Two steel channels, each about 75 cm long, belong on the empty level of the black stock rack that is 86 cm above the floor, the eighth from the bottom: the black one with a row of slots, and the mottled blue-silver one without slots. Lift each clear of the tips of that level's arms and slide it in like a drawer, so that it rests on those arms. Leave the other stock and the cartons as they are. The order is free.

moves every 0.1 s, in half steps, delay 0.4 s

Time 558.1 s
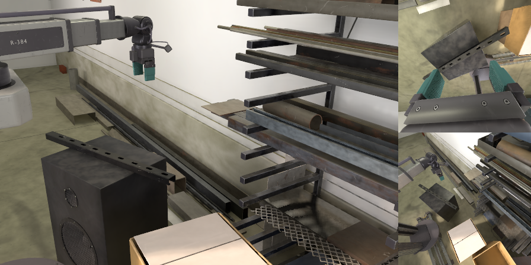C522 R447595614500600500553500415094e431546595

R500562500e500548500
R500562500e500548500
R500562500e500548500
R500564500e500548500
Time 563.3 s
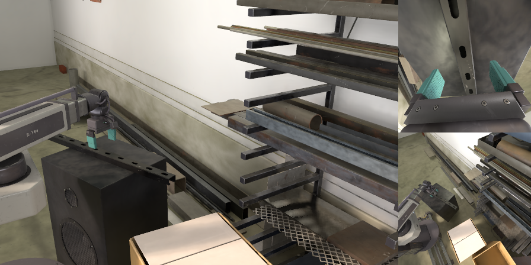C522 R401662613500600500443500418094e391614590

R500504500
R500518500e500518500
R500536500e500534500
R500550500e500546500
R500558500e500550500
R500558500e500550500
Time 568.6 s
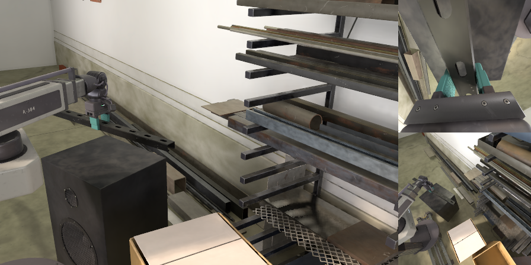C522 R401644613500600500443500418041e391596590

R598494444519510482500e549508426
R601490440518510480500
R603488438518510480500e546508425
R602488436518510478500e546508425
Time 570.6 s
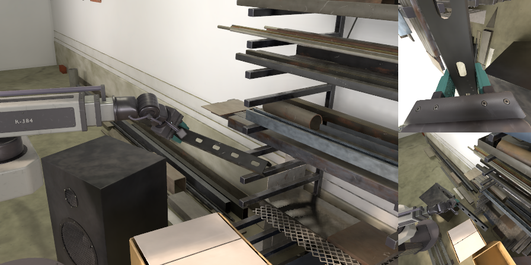C522 R487629557552567553452574453041e436596527

R589456424517514477500e557504440
R587456424517514477500e559504441
R586454423517512477500e561504441
R584452423519512478500e561504441
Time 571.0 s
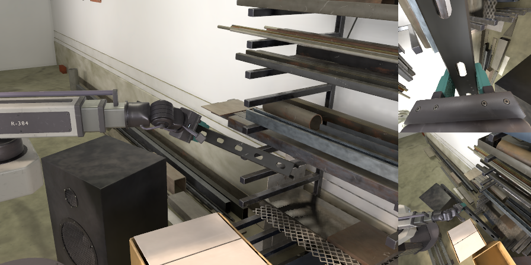C522 R505622543563552558461585465041e448596514

R586450423519512478500e565502441
R584452423517512477500e566504443
R584450423517512477500e566502443
R585450425517510477500e569504444
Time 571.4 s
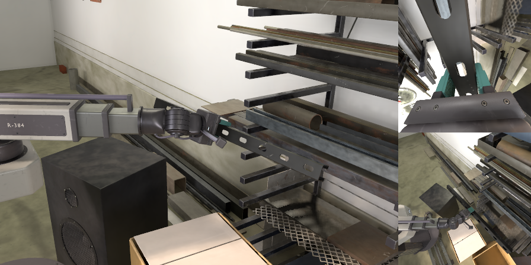C522 R522613528572535559473594478041e460596502

R586450429518510478500e574502446
R592452438518510478500e581504454
R599454452516510481500e591502468
R606462475513506484500e601504485
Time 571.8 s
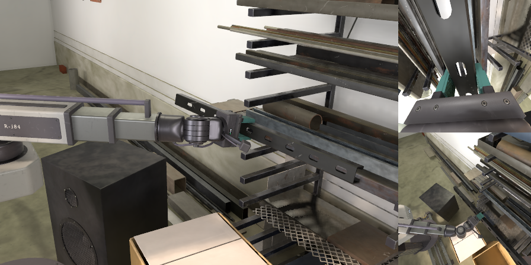C522 R539605513579517558487599489041e474596489

R608470504510504488500e607502505
R609478527507502491500e607504524
R604486548e604504542
R599492559e603504547
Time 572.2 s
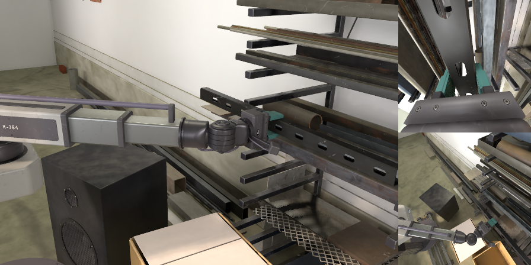C522 R558597502584500555500600499041e490596480

R599494565e601504552
R598494566e600504554
R598494566e600504556
R592494562e594504552
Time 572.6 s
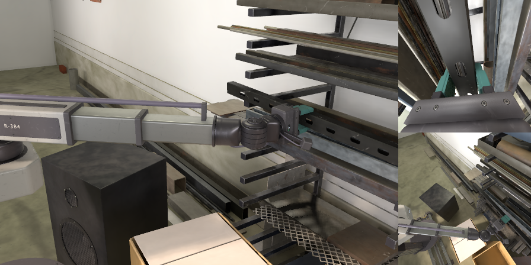C522 R579594507585495553505600503041e511596484

R581494555e583504545
R564496544e566504539
R544500532500500500500e547506527
R527504520497500503500e530504517
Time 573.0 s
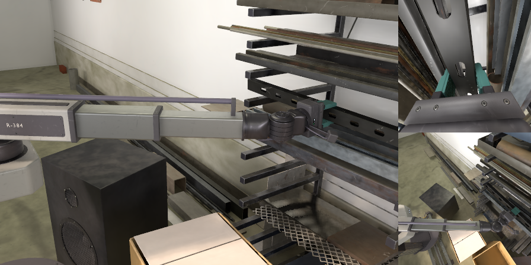C522 R599594520585495553505600503041e530596494

R511510511497500508500e514502510
R502512506495498508500e505502502
R499510503496498506500e502504499
R498506501495500504500e500504500
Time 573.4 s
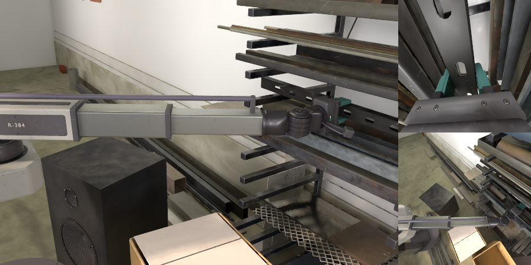C522 R611594527585495553504600502041e544596502

R498506501498500505500e500504500
R498508501e498504501
Re498504501
hold
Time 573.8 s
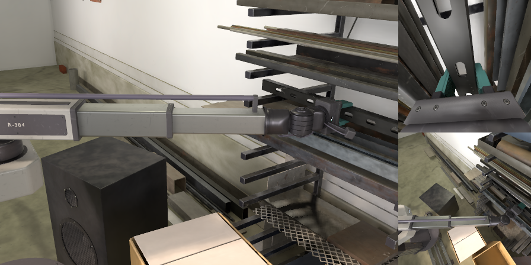C522 R612597528584501554499600499041e546596503

R498508501498500505500
hold
hold
R498514501499500503534
hold
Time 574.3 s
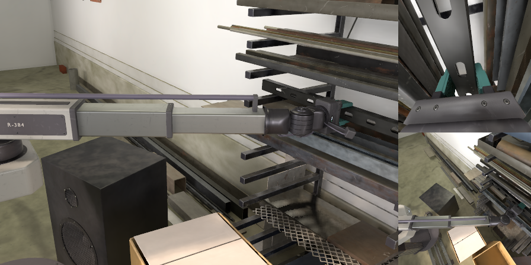C522 R612597528584502554499600499041e546596503

hold
hold
hold
hold
